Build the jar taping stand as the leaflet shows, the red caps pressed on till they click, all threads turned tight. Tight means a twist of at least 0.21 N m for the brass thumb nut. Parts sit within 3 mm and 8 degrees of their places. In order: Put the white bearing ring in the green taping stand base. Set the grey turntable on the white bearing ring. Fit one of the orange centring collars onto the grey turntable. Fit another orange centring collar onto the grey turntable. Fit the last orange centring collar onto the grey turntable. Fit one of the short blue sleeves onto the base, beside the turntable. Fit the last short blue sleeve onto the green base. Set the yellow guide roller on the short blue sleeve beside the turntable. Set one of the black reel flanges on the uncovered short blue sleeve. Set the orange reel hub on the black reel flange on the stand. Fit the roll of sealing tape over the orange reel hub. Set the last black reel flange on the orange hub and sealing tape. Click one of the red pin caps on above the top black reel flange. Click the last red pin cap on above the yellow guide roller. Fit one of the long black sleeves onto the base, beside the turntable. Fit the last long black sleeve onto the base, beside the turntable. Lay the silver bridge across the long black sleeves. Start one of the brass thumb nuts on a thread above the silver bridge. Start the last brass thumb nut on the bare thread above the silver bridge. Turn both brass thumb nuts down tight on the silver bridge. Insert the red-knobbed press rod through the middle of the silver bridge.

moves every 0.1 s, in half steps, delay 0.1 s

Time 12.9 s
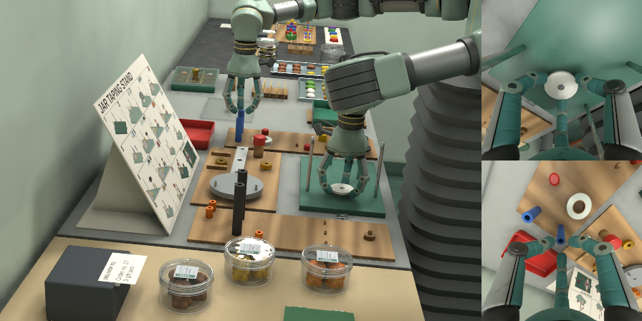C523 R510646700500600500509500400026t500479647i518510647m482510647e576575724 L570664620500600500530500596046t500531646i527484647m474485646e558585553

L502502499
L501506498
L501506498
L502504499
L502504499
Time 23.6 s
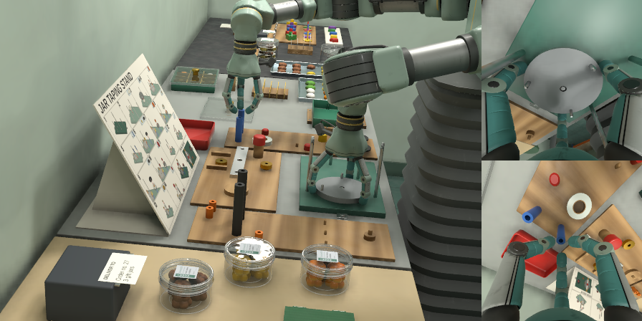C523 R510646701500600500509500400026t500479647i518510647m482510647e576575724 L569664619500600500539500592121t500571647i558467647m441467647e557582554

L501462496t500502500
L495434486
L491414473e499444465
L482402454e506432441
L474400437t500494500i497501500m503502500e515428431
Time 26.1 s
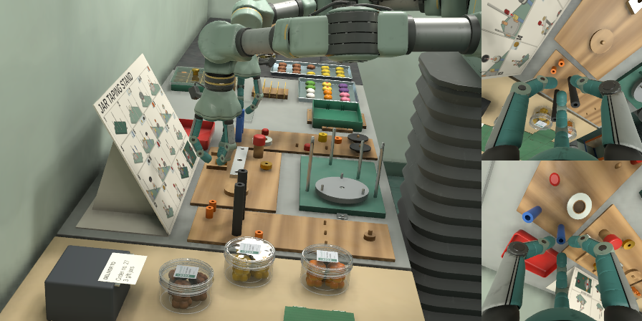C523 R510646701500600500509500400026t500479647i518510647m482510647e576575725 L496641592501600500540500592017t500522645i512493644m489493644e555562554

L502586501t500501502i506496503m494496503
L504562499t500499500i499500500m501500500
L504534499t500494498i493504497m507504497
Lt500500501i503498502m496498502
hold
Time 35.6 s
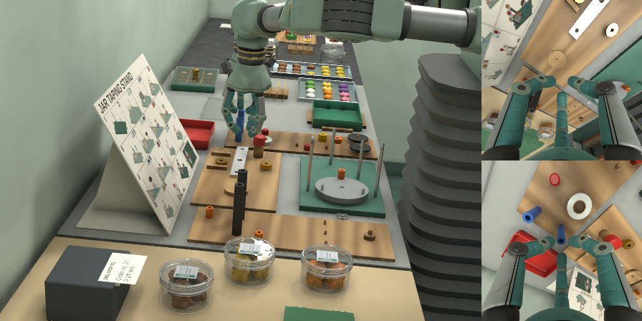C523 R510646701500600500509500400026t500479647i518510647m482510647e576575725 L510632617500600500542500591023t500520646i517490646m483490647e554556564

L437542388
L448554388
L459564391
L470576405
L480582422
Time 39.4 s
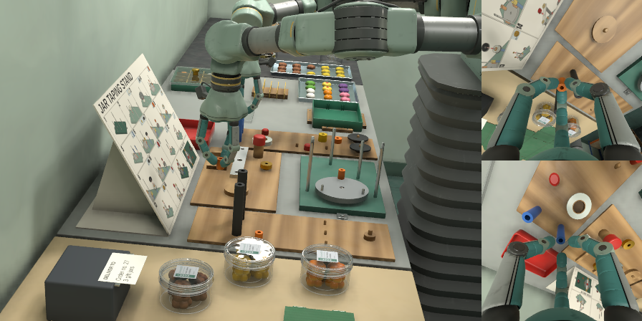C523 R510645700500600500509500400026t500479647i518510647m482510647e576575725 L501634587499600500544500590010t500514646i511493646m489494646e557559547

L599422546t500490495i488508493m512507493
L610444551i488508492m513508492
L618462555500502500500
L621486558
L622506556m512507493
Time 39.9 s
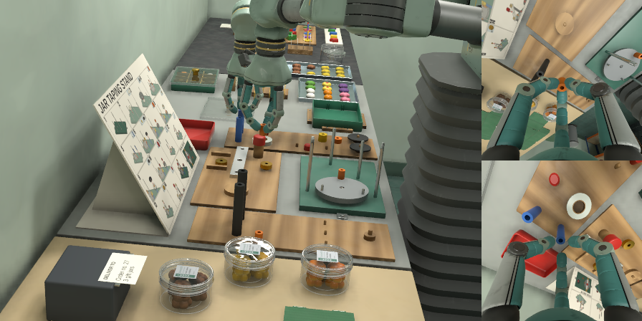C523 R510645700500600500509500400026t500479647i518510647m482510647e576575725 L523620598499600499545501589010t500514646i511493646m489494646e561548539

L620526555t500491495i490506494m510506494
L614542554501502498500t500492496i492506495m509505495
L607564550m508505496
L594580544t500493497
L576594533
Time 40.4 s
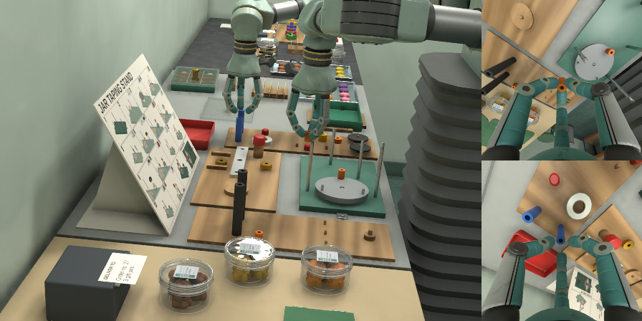C523 R510645700500600500509500400026t500479647i518510647m482510647e576575725 L548629609499600499546501589010t500514646i512493646m489494646e559551542

L556598524
L534584513
L519564507
L508536502
hold
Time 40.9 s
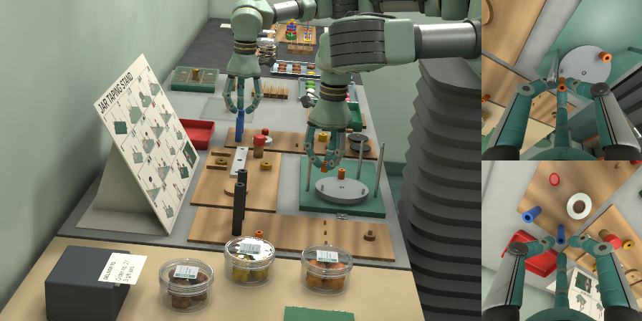C523 R510646700500600500509500400026t500479647i518510647m482510647e576575724 L558648614500600499546501589011t500514646i512494646m489494646e557565548

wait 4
L501498498
hold
L501498498
L501498498
hold
hold
Lt500492496i492505496m508506496
L502504499
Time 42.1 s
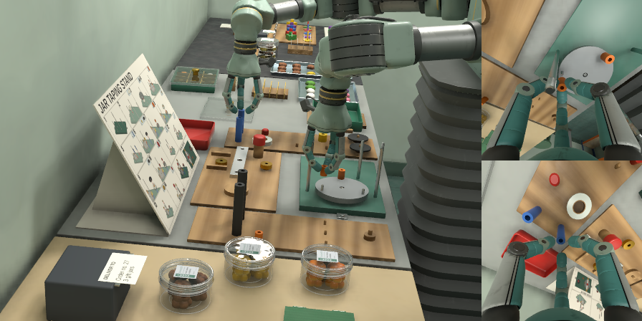C523 R510645701500600500509500400026t500479647i518510647m482510647e576575725 L557649614500600500546500589011t500514646i512494646m489494646e557567548

L502516499
L502524499
L502526501502500501500
L502520501
L502516499
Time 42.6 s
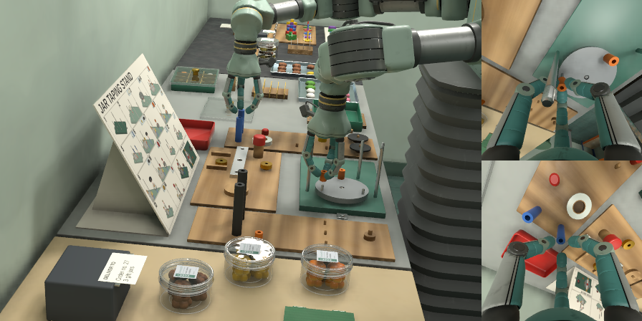C523 R510645701500600500509500400026t500479647i518510647m482510647e576575725 L557653614500600500546500589011t500514646i512493646m489494647e557569548

L502512499
L502510499
hold
L502502499
hold
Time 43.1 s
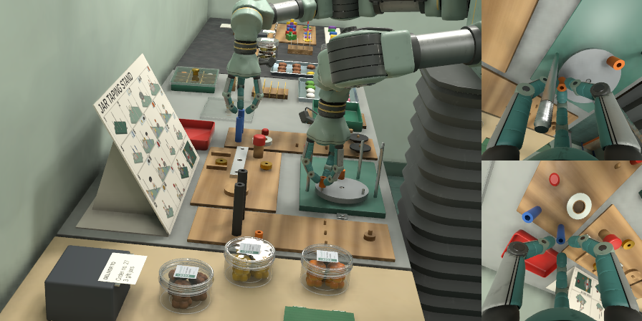C523 R510645700500600500509500400026t500479647i518510647m482510647e576575725 L557656614500600500546500589011t500514646i512493646m489494647e557572548

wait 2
L502502499
L502506499t500494497i494505497m506504496
L502506499500502500500t500498499i498502499m502502499
Lt500501500i501500500m499500500
Lt500502500i502499500m498499500
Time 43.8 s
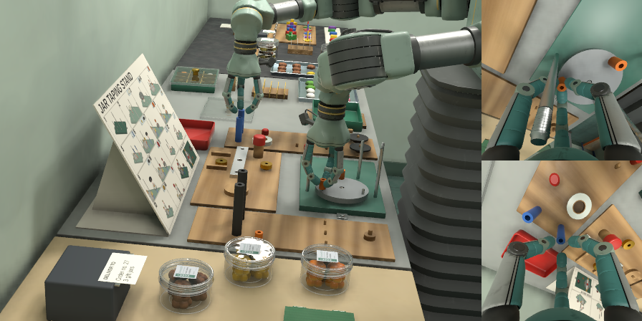C523 R510645701500600500509500400026t500479647i518510647m482510647e576575725 L557657614500600500546500589011t500514646i512493646m489494647e557573548

L502496499500502500500t500503500i503498500m497498500
L502480494t500504500i504498500m496498500
L500462484t500503500i503498500m495497500
L496450453500498500500
L491448421m498498500
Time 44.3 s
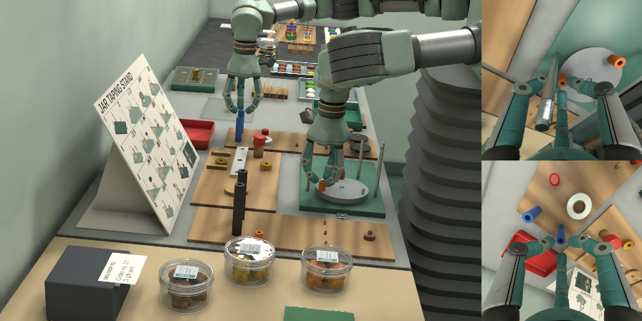C523 R510646701500600500509500400026t500479647i518510647m482510647e576575725 L557655613500600500547500588021t500519646i516491646m484492647e557571547

L481452393500496500500
L471460378500496500500t500501500
L458472374500496500500
L444480377500496500500
L430488383500496500500
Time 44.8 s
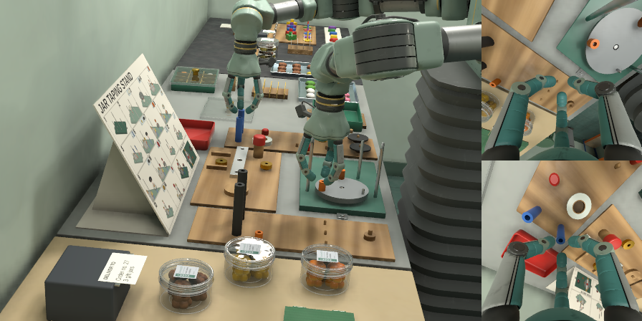C523 R510645700500600500509500400026t500479647i518510647m482510647e576575725 L552646591500600500545500589024t500520646i517490646m482490647e566562526

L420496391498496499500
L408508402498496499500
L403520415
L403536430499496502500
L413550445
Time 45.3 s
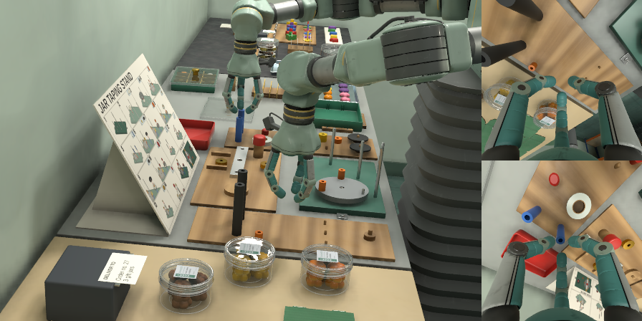C523 R510645700500600500509500400026t500479647i518510647m482510647e576575724 L533646568500600500543499591024t500520646i517490646m482490647e573560515

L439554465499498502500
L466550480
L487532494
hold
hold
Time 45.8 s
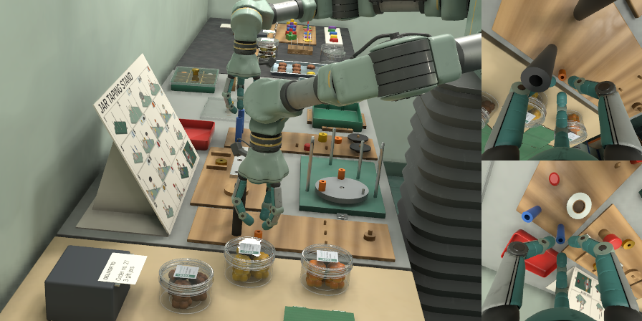C523 R510645700500600500509500400026t500479647i518510647m482510647e576575725 L520657560500600500541500591024t500520646i517490646m482490647e570568519

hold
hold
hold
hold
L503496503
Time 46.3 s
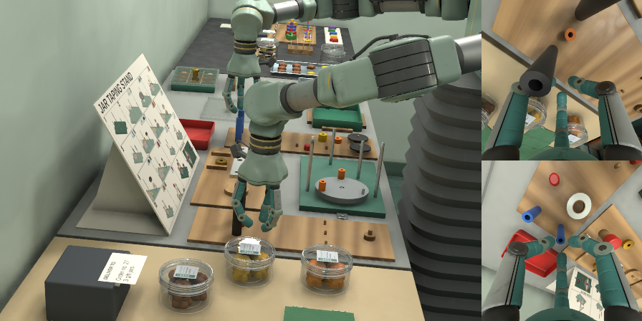C523 R510645700500600500509500400026t500479647i518510647m482510647e576575725 L520658560500600500541500591024t500520646i517490646m482490647e570568519

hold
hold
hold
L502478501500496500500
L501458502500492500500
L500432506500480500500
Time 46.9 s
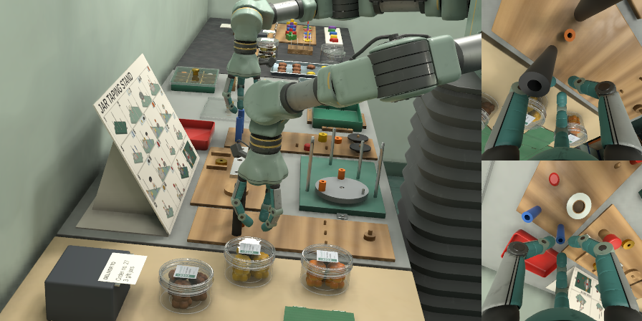C523 R510645700500600500509500400026t500479647i518510647m482510647e576575725 L520657560500600500541500591024t500520646i517490646m482490647e570567519

L499420510500468500500
L496416514500460500500
L494422515500456500500
L493432517500454500500
L495438517500452500500
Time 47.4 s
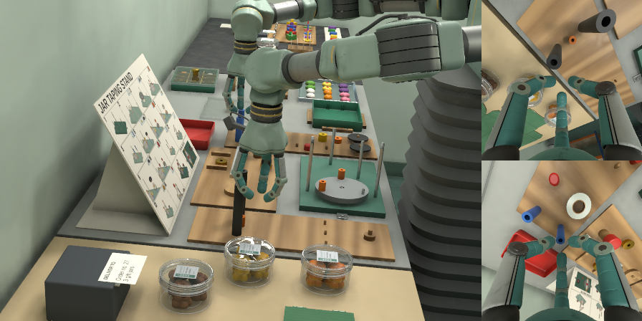C523 R510645700500600500509500400026t500479647i518510647m482510647e576575725 L519641562500600500519500598024t500520646i517490646m482490647e571559518

L496446515500452500500
L496450515500452500500
L494454515500452500500
L494456515500452500500
L496460515500452500500
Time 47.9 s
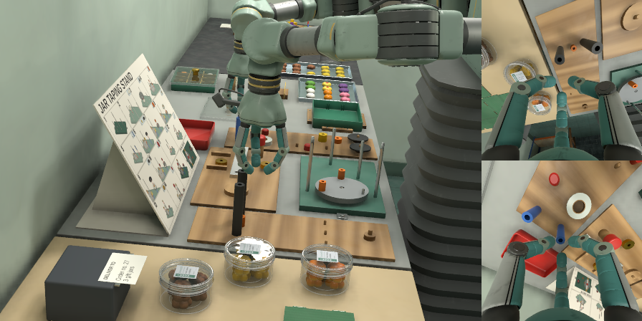C523 R510645700500600500509500400026t500479647i518510647m482510647e576575725 L517630565500600500482500598024t500520646i517490646m482490647e570554520

L496464515500454500500
L496468515500454500500
L494472515500452500500
L494476515500452500500
L496480515500452500500
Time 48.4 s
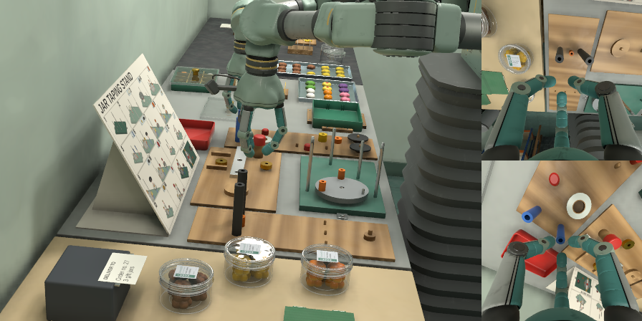C523 R510645700500600500509500400026t500479647i518510647m482510647e576575725 L516622569500600500448500585024t500520646i517490646m482490647e569551522

L496482515500454500500
L494488515500454500500
L494494515500452500500
L496502515500452500500
L496510515500452500500
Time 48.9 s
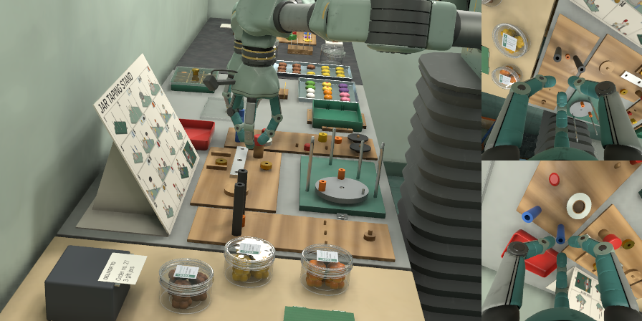C523 R510645700500600500509500400026t500479647i518510647m482510647e576575725 L514620572500600500421500561024t500520646i517490646m482490647e567551525

L496522515500454500500
L496544515500454500500
L496566515500454500500
L497594512500462500500
L498614508499472502500
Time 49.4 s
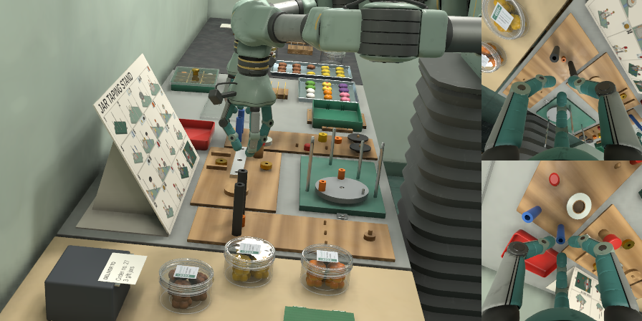C523 R510645700500600500509500400026t500479647i518510647m482510647e576575725 L512627575500600500404500529024t500520646i517490646m482490647e565556528

L501624504499484502500
L501620502
L502598501
L504570499
L504538499
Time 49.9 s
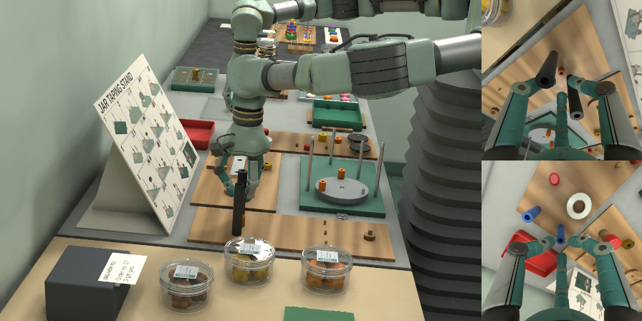C523 R510645700500600500509500400026t500479647i518510647m482510647e576575725 L512652577500600500401500516024t500520646i517490646m482490647e563572532

hold
hold
hold
L501508502
L501520502
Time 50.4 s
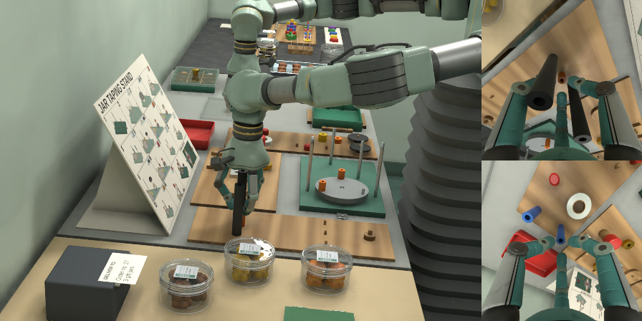C523 R510645700500600500509500400026t500479647i518510647m482510647e576575725 L512658577500600500401499516024t500520646i517490646m482490647e563576533

L501526502
L502524501
L502518501500500500500
L502512499t500496500i497502500m504502500
L502504501500502500500t500495500i496502500m505503500
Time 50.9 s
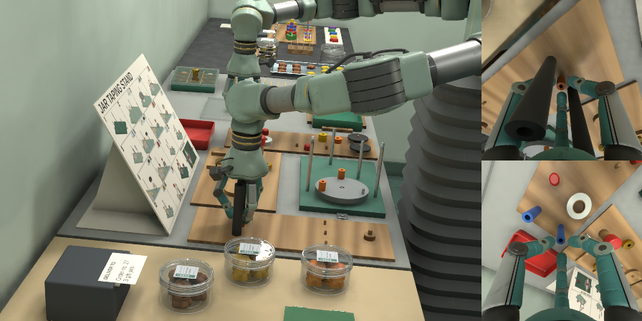C523 R510645700500600500509500400026t500479647i518510647m482510647e576575725 L512663577500600500401500516024t500520646i517490646m483490647e563579534

L502500501i496502500
Lt500495500i496502500m505503500
L502494499t500495500i496502500m505503500
L504478499t500498500i499500500m501501499
L507458498t500497498i494503497m506503496
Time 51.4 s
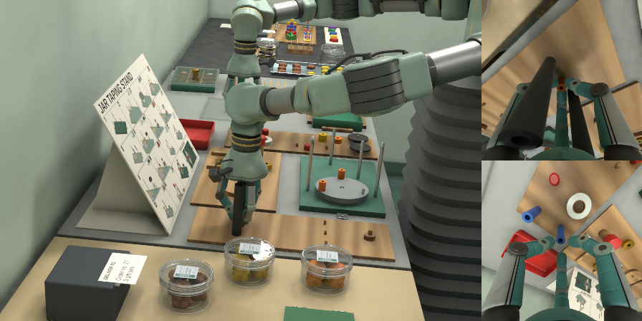C523 R510645700500600500509500400026t500479647i518510647m482510647e576575725 L511664577500600500401500517013t500514647i513492647m488493648e563579535

L521430493t500493496i489507493m511506493
L541412486500496500500t500490494i486509491m515508491
L572410480500492500500m514508492
L598424475500488500500i487507492
L620444477501486498500m513506493
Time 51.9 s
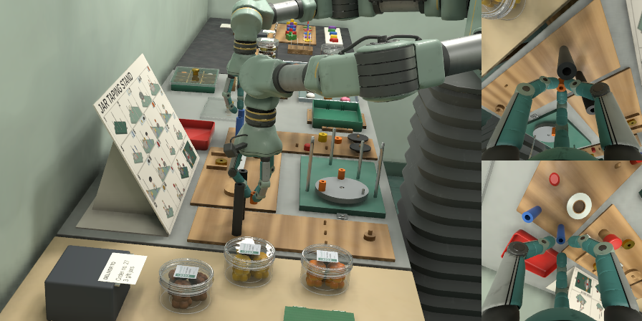C523 R510645700500600500509500400026t500479647i518510647m482510647e576575725 L520648575499600500401499514010t500513646i512493646m489494646e566570526

L629460483499486498500
L635474500499484498500
L635486516501482498500
L631496536501480498500
L625504553501480498500e494516509
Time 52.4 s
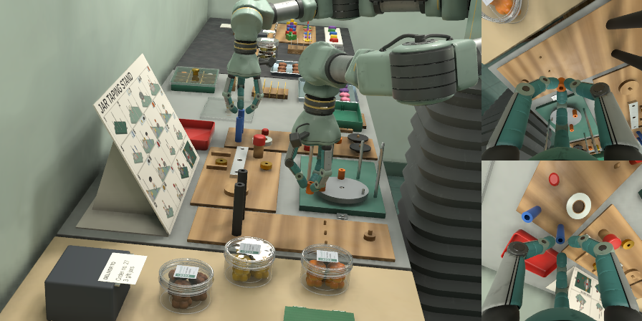C523 R510645700500600500509500400026t500479647i518510647m482510647e576575724 L548641573500600500400500502010t500513646i512493646m489494646e576566511

L615510573500480500500
L602514588500482500500
L588518603501482498500
L576520610501482498500
L562522614501484498500
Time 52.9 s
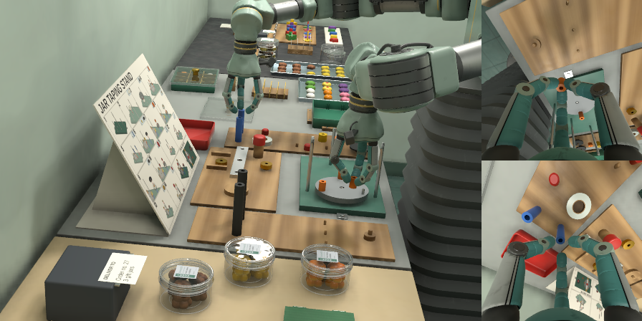C523 R510645700500600500509500400026t500479647i518510647m482510647e576575724 L571645591500600500401500487010t500513646i512493646m489494646e570572520

L551520609500486500500
L537516591500490500500
L525510567500492500500
L515504537
hold
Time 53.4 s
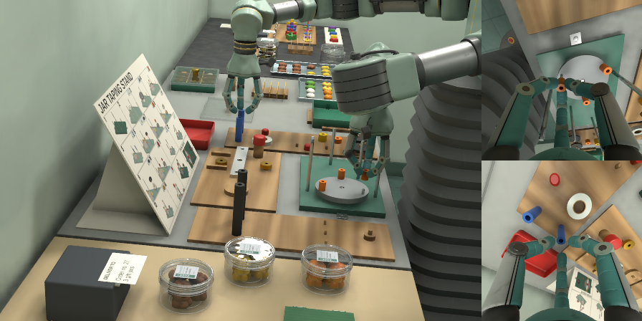C523 R510646701500600500509500400026t500479647i518510647m482510647e576575724 L580649611500600499402500478010t500513646i512493646m489494646e560582544

L502498501502500501500
L501498498
hold
hold
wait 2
L501500498i486508492m513505493
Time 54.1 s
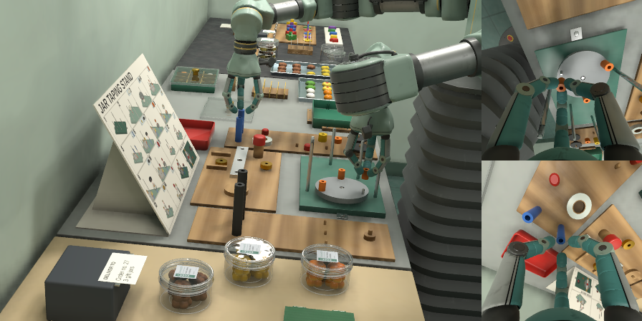C523 R510645701500600500509500400026t500479647i518510647m482510647e576575725 L580649612500600500402500478010t500513646i512493646m489494646e560583546

hold
hold
L502498499
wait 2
L502510499
L503520497
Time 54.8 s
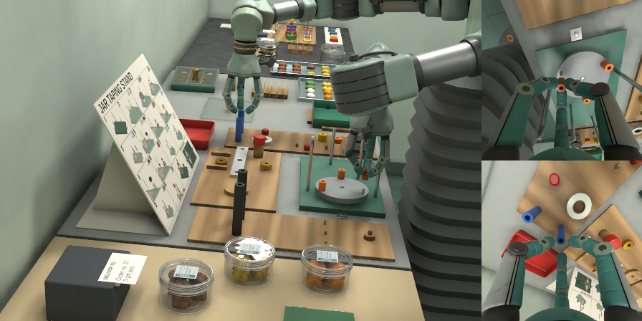C523 R510645701500600500509500400026t500479647i518510647m482510647e576575724 L580649612500600500402500478010t500513646i512493646m489494646e560583546

L503526497
L503524497
L502520499
L501514498
L502510501
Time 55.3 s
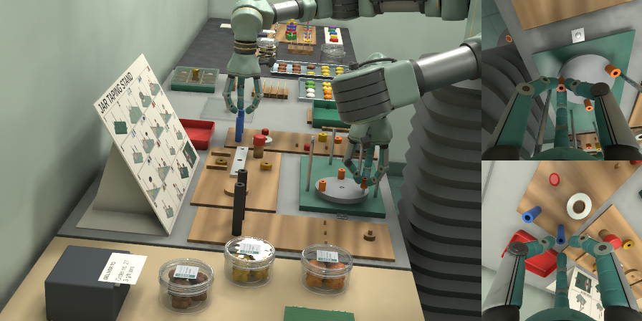C523 R510645700500600500509500400026t500479647i518510647m482510647e576575724 L580655612500600500402500478010t500513646i512493646m489494646e561587545

L502508499
L502506499
hold
hold
hold
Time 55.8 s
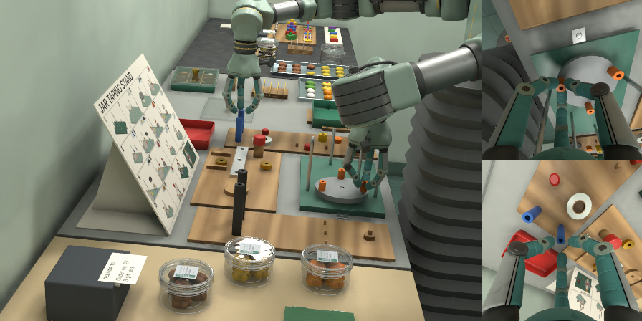C523 R510645701500600500509500400026t500479647i518510647m482510647e576575724 L580656612500600500402500478010t500513646i512493646m489494646e561588545

R501516498 L502502501
R498536499 L502506501t500493497i489506494m510503495
R500550500501500498500 L502506501500502500500t500498499i496502498m503501498
R501550498 L502502501t500501500i501500500m499500500
R502538499 Lt500502500i502499500m498499500
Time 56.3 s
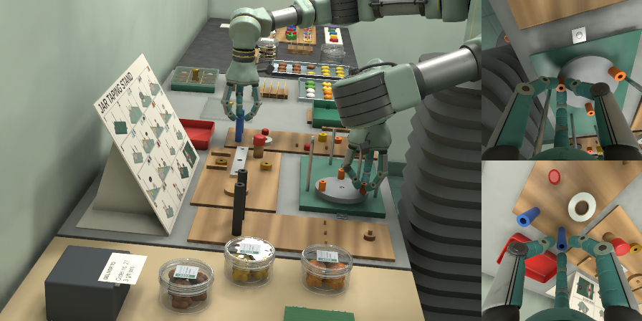C523 R509652701500600500509500400026t500479647i518510647m482510647e576578723 L580657612500600500402500479011t500513646i513493646m488493646e562589545

R504524499t500504500i496498500m504498500 L502496499t500503500i503499500m498499500
R504510499501502502500t500505500 L501480496t500503500i503498500m497498500
Rt500505500i495497500m505497500 L493464488m497498500
R502498499500502500500t500505500i495497500m505497500 L475454462t500502500m497498500
R502494499500502500500t500505500i495497500m505497500 L454454433t500502500i501499500
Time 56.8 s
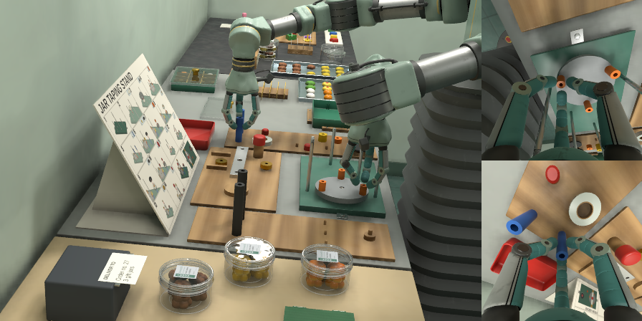C523 R510657701500600500508500400016t500484647i514508647m486508647e576582721 L579654611500600500402500479020t500517646i516491646m485491646e561587545

R502478499t500501499i498499499m502499499 L437460410
R502456499t500505497i493496496m507496496 L428468398
R502422499t500509495i488493492m512493492 L424476392m499500500e549450397
R507398496t500511494i486492491m514492491 L422480392t500501500
R523382485 L422484390
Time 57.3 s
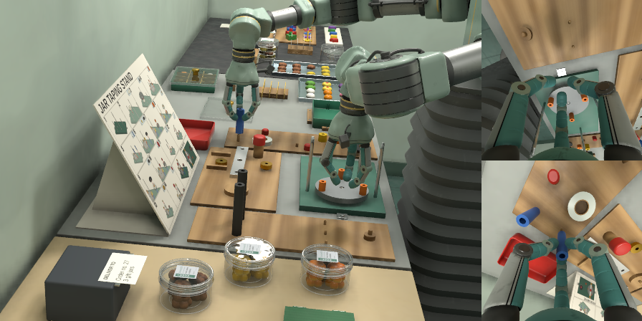C523 R509648700500600500507500400012t500486646i512507646m488507646e576578722 L564647591500600500402500479023t500519646i517490646m483490646e568576524

R541382470500498500500t500510495m513494493 L422488390
R565396451 L420490389
R583416438501496498500 L422492392
R599438427499496498500 L425494396
R604454423499496498500 L431494404
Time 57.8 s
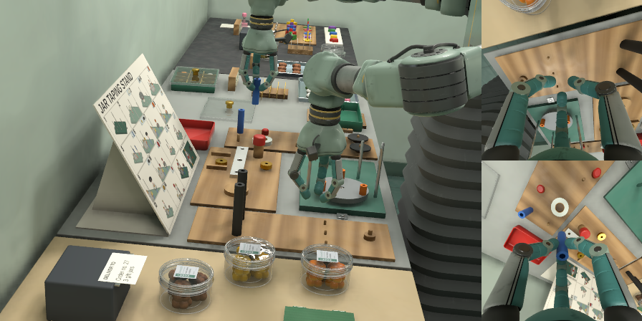C523 R521626691500600501509501400012t500486646i513507646m488507646e579564731 L546645567501600500402501479023t500520646i517490646m483490646e580569508

R607468419498496499500 L444496423
R609476418500496500500 L460496443
R612484417500496500500 L477496469
R612490417499496498500 L491496487
R612496417499496498500
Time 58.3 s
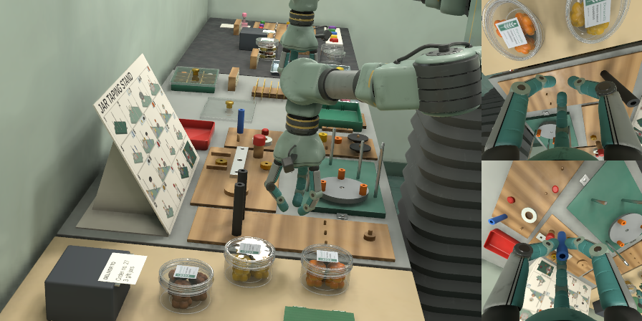C523 R544620673499600501512501401012t500486646i513507646m488507646e581562734 L536645552500600500402500479024t500520646i517490646m483490646e584568504

R610498416499496498500
R611502418499496498500
R609504418499496498500
R607508421500496500500
R599508427500496500500
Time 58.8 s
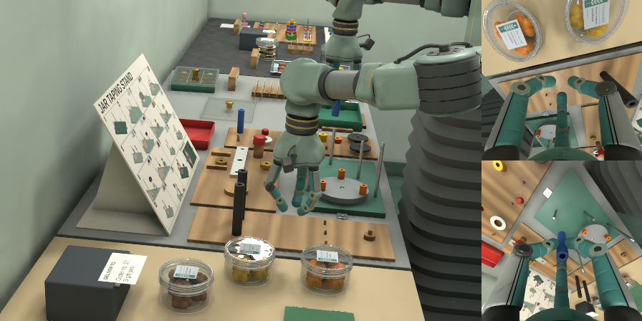C523 R568620654500600500514500401012t500486646i513507646m488507646e576566725 L535645552500600500402500479024t500520646i517490646m483490646e584568504

R580508441
R559506458498498499500
R535504477
hold
hold
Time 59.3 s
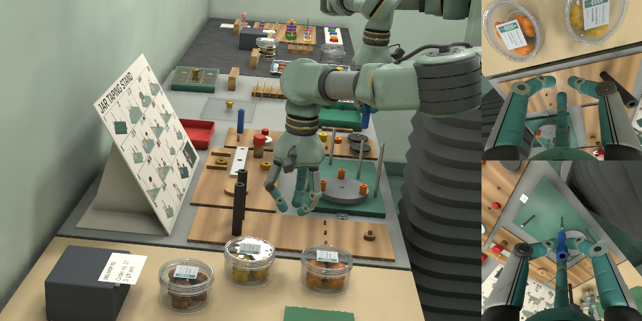C523 R582622643500600500516500401012t500486646i513507646m488507646e570571712 L535645552500600500402500479024t500520646i517490646m483490646e584568504

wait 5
L503496503
hold
R501498502
hold
hold
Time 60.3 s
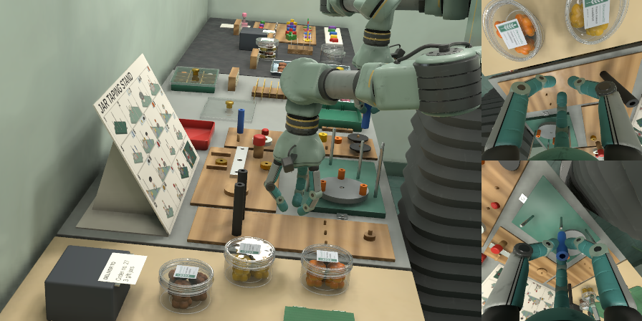C523 R582622643500600500516500401012t500486646i513507646m488507646e570571712 L536644552500600500402500479024t500520646i517490646m483490646e584568504

R503516503
R503532505
R503542505i486492492m513495494
R503538503
R504526501
R504518501
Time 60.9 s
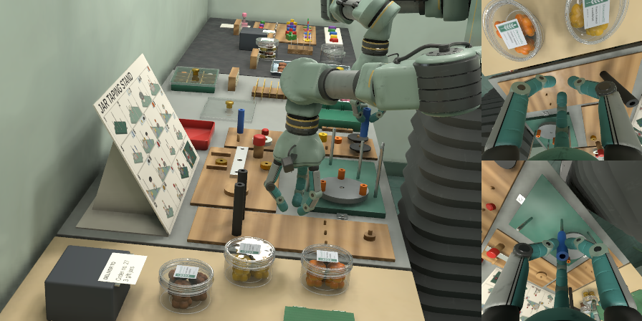C523 R582629644500600500516500401012t500486646i513507646m488507646e570575712 L536644553500600500402500479024t500520646i517490646m483490646e584568504

R502510501
R501508502t500506497i490494494m509497495
hold
hold
Rm509496496
